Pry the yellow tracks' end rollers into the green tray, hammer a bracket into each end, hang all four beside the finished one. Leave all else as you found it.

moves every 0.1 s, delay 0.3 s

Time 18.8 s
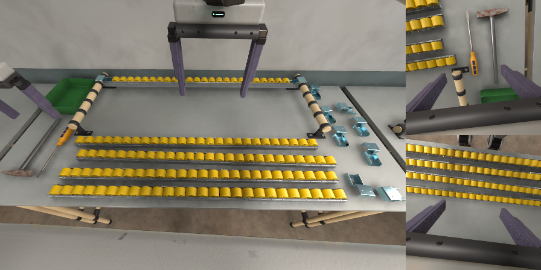C554 R505559326500600500400500505128e573509299 L362595340500600500400500503128e369531266 E503554

hold
hold
R498501499499501501500
R494502496498501503500
R489503494497502505500e502502499
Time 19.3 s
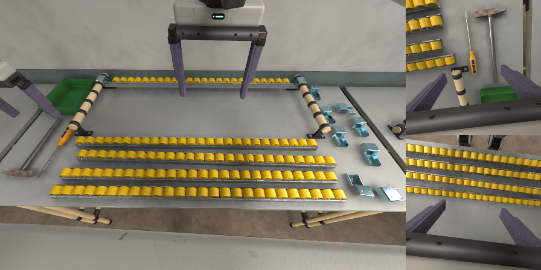C554 R505560326500600500400500505128e573509299 L362595340500600500400500504128e369531266 E503554

R484504491496504508500e503501499
R480504488494506510500e504503500
R476504485492507512500e506504500
R472503482489509513500e505504500
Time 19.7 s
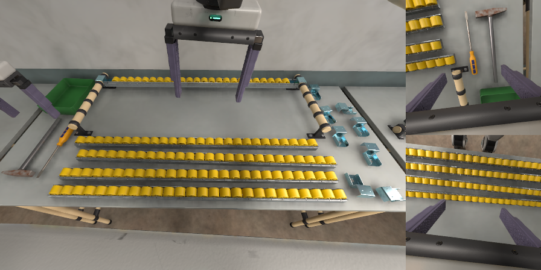C554 R500560323492600496401493509128e573510299 L362594340500600500400500503128e369531266 E503554

R468501480487511515500e506505500
R464497478485513517500e508506500
R462491477482516518500e510506499
R460485478479518518500e509507499
